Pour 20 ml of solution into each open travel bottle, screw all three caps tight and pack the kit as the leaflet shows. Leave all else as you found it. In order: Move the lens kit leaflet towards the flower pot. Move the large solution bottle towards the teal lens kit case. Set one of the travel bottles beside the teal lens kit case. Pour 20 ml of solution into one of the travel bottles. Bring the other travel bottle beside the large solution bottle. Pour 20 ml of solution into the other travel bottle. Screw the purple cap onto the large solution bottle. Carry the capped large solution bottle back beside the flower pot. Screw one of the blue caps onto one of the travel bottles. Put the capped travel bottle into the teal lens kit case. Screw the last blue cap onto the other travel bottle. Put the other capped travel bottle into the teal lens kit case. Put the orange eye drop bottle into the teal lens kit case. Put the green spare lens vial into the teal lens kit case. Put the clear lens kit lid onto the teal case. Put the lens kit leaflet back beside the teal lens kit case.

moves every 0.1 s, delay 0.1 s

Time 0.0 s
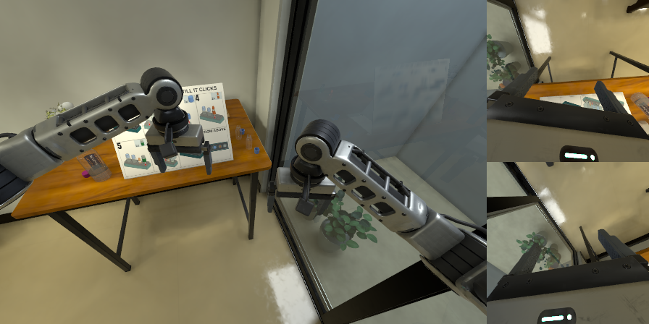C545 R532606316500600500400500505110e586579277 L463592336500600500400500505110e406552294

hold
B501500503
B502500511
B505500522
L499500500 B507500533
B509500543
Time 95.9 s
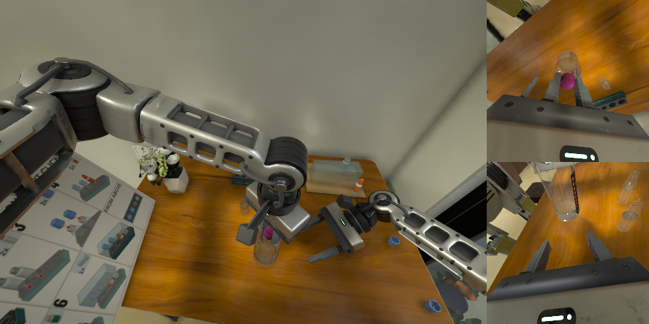C545 R546628304422559479477504597063e613573250 L509601298500600501436500577027e436528309

R560499505501505473493e514483497 L441499498e442491487
R561499506502505473500e519472494 L441499498e442491482
R562499506503506473494 L442499497e443494476
R563497507504507473500 L442500497e442497469
R561498506504507474494 L445501498e448497465
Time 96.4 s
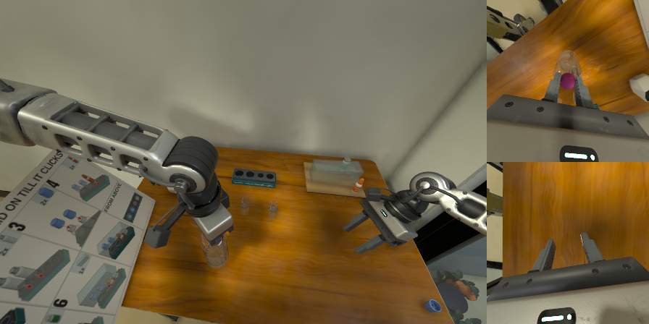C545 R579628307460591489491508599051e623558246 L477601297501600500436500577027e404526297

R559498506505507475500 L461505499
R554496506505506477500 L478509499
R540498504504504483500 L491513500
R525498503502503490500 L498513501
R511499501501501495500 L500510500
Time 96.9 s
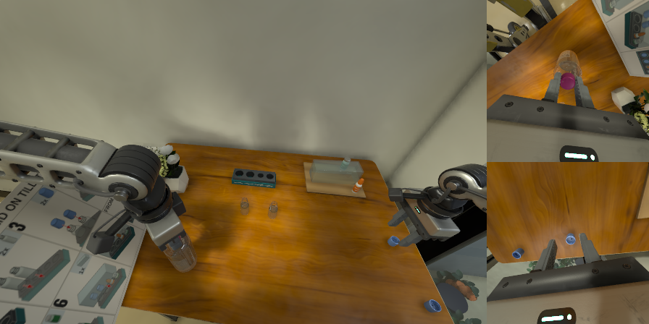C545 R606626310497600499504501600045e626551244 L462605296500600500436500577027e394527290

R504500500500500498497 L500506500
R500500500500500500497 L500503500
hold
hold
hold
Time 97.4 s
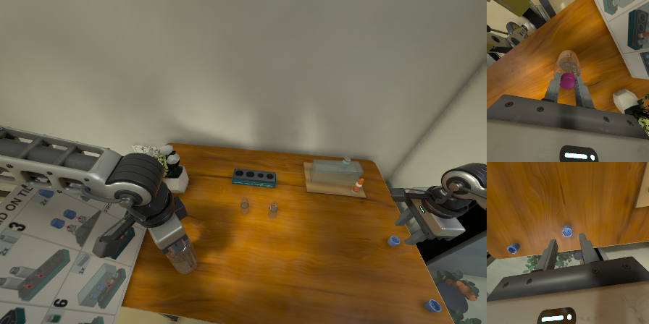C545 R608625311500600500505500600042e626551244 L462607296500600500436500577027e394528290

hold
hold
L500501500500499500520
hold
L500501500500500500500
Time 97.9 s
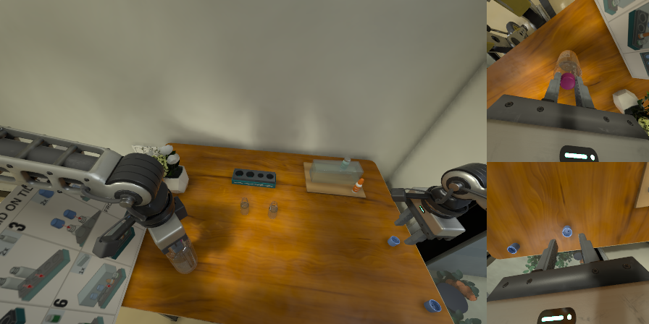C545 R608625311500600500505500600042e626551244 L462608296500600500436500577043e394528290

hold
hold
hold
R500509499 L500495500
R500517498 L500488500
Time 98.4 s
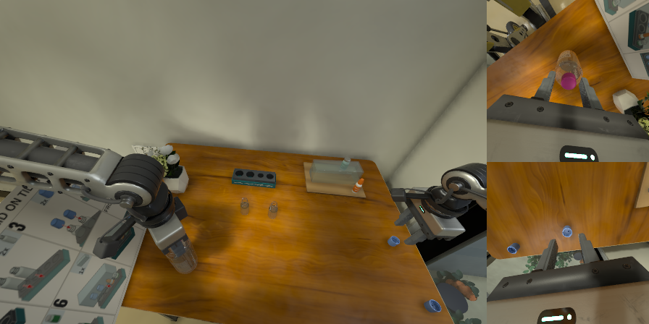C545 R608626311500600500505500600042e626551244 L462608296500600500436500577047e394528290

R500522498 L500480500
R500523499 L500476500
R500519500 L500480500
R500512500 L500487500
R500506499 L500494500
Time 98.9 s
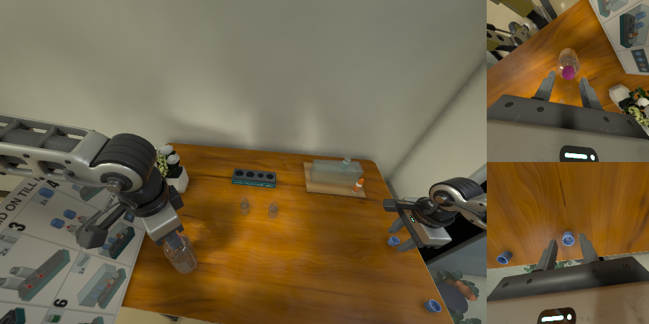C545 R608636310500600500505500600042e624556245 L462597296500600500436500577047e393523288

hold
hold
R500500500500500500460
R500500500500500500460
R500500500500500500462
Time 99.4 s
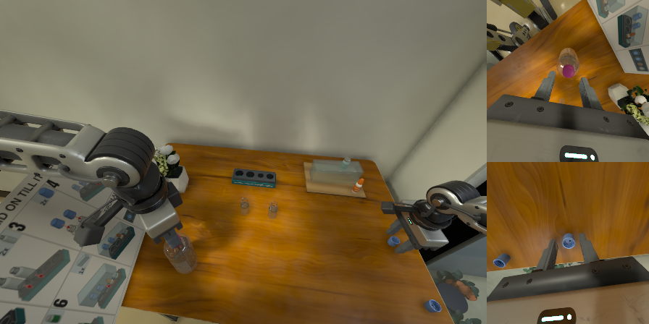C545 R608637310500600500505500600023e624556245 L462596296500600500436500577047e393523288

hold
hold
hold
R500491501 L507498503497490496500
R497482502500500501500 L515497507493479492500
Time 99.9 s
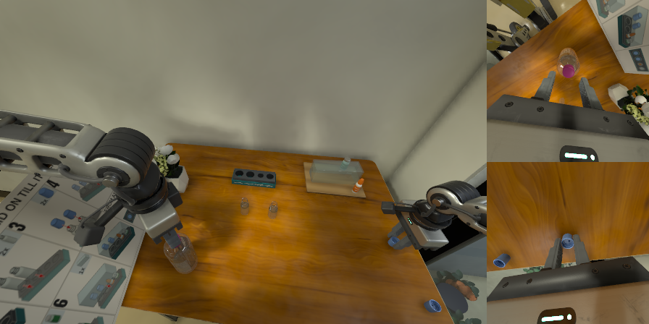C545 R608637310500600500505500600022e624556245 L462596296500600500436500577047e393523288

R484474505500502508500 L524496511488467489500e502502503
R470469509500503516500 L531494513483458487500
R460465514501504522500 L534492515479455487500
R454464515500505525500 L534492515476455489500
R451463516500504526500 L533491515472456491500
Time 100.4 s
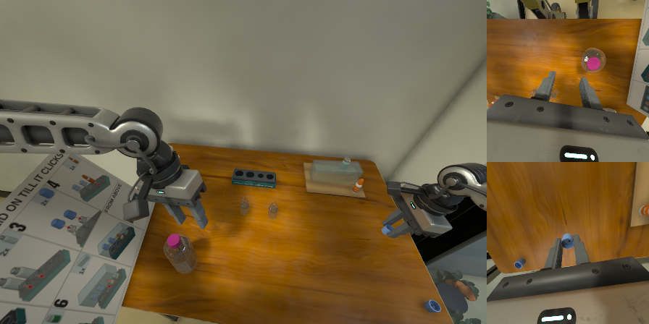C545 R594621314475597501510501600022e625553246 L477593303529594481406531510047e395527291

R451463516500504526500 L533491516470458493500e510510509
R452463516499504526500 L532491516468459494500e511508509
R453462516498504527500 L532491515466460495500
R453461516498504527500 L530490515464462496500
R453461516498504526500 L529490515462464496497
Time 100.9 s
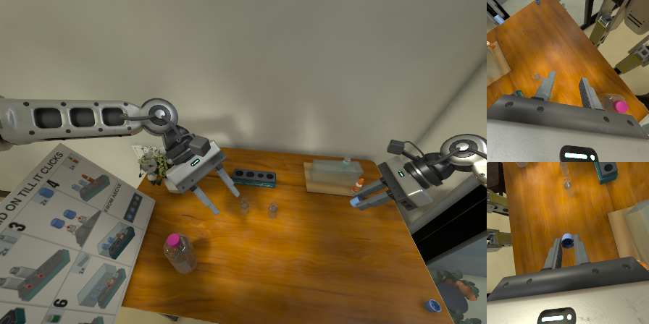C545 R567600323432573503515510598022e621559252 L495588311561571465437518425047e401533295

R454460516498503526500 L528490515461466496500
R455460516497502526500 L527490516460467495500
R457462515497502525500 L527490516458469494500e507517502
R461465513497502522500 L526491516456472494500
R472475509498501517500 L525490516454476493500
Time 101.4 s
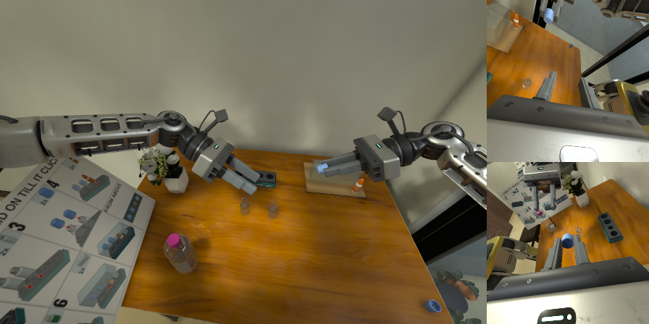C545 R543579331406534504512522597022e612568260 L510582320588537470491452413044e406543297

R483484506499501511500 L524489516453479491496
R493493503 L524489516452482490500
R498498501500500501500 L524489516452486489500
R500500500 L523490516453490487500e520525500
L520491515456494486500e522523500
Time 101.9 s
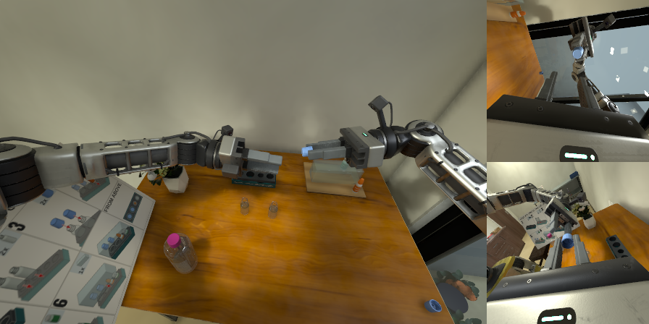C545 R536572334402521504510525596022e609570262 L523577329599499486496401484040e414556297

L514493511467497489500
L509496507480498493500
L504497504491499496500
L501500501497500499500
hold
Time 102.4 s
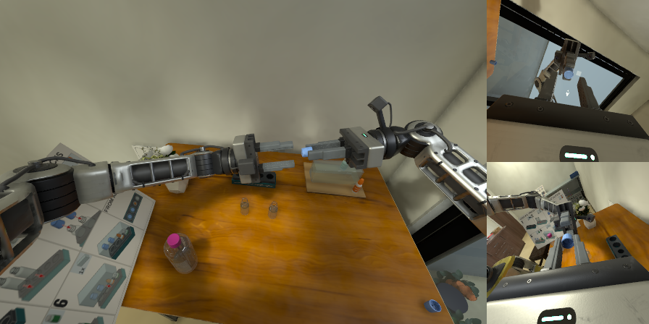C545 R536573333402521504510525596022e609570262 L529574334598479495481406527040e420562297

hold
L504498499
L510497499
L514496499
L515496500
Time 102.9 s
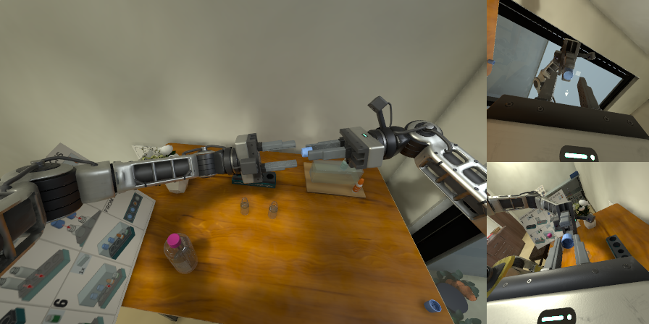C545 R536573333402521504510525596022e609570262 L532574334598479495481406527040e422562298

L513497500
L509498499
L504499500
hold
L500500500
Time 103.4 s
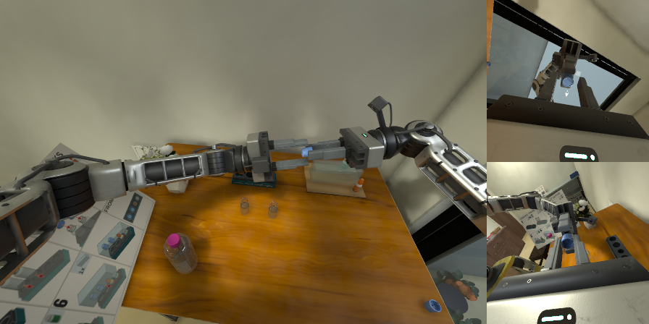C545 R536573333402521504510525596022e609570262 L537572333598479495481406527040e425563299

L500500500500500500460
hold
hold
L500500500
hold
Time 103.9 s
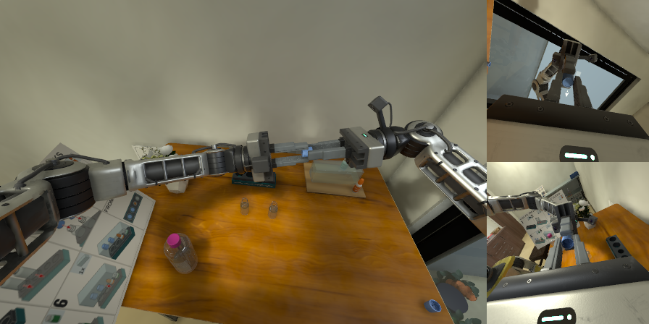C545 R536573333402521504510525596022e609570262 L537572333598479495481406527022e425563299

hold
R500500500500500500514
hold
hold
hold
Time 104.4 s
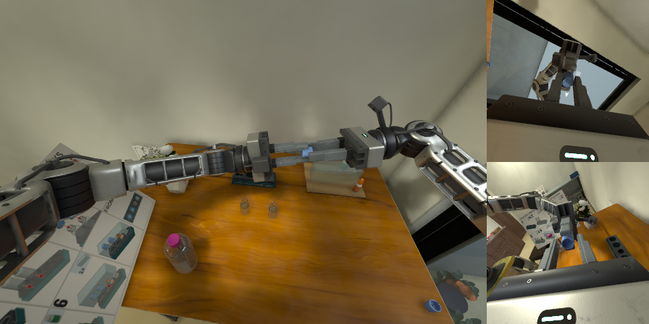C545 R536573333402521504510525596036e609570262 L537572333598479495481406527022e425563299

hold
hold
R508499499 L491502501499500501500
R515503499501500500504 L483506502497501504500
R510523499504498499500 L482510504491503514500
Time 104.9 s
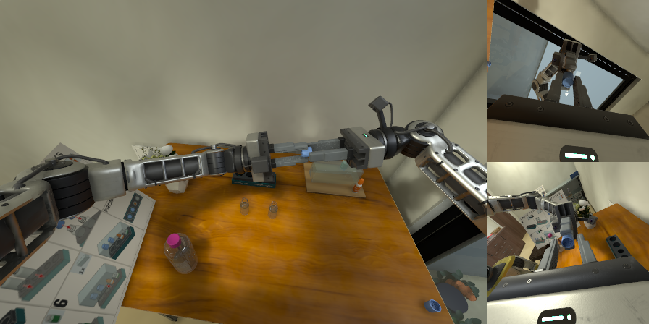C545 R539573333402521504510525596036e610570261 L534573334598481495483406528022e422561298

R500546500506496499504 L486514506485504525500
R494558500507495498500 L489517507482504530500
R492560500508495498503 L492518506483505531500
R492560500508495498500 L496518504487507531500e529440518
R493560499508495498504 L501518503490509530500
